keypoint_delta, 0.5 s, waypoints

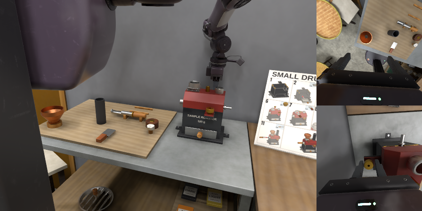R 251 289 909, 0 100 0, -27 0 -96, 33. L -412 87 827, 0 100 0, 100 0 -6, 110. Base. Camera 439, 1 36 93, 100 -2 0

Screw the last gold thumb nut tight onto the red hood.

R500500501481501489519501510 L500500500 B500500500
